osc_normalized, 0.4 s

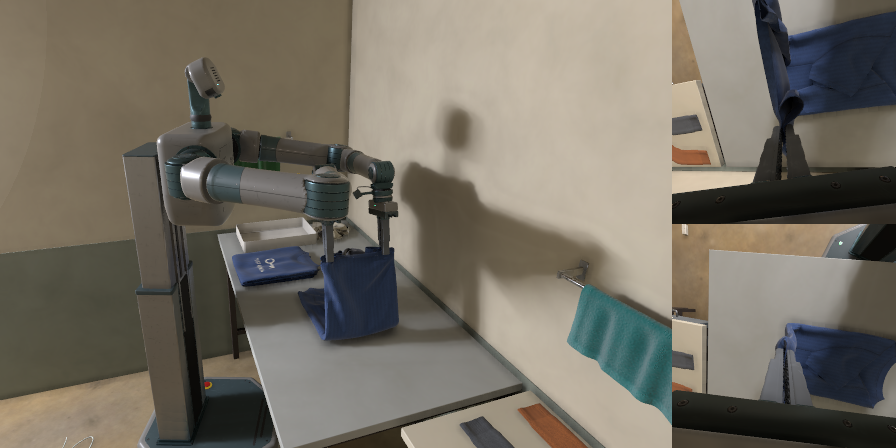R 466 -150 301, 7 -19 -98, -32 92 -20, 4. L 649 -83 299, 7 -19 -98, -33 92 -21, 7. Base. Camera 465 -1410 900, 2 93 -36, 100 -1 2

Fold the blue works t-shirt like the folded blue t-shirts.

[0.034, -0.136, -0.001, 0.007, 0.003, -0.013, 0.98, 0.041, -0.137, 0.001, 0.002, 0.004, 0.000, 0.89, -0.042, 0.120, 0.007]
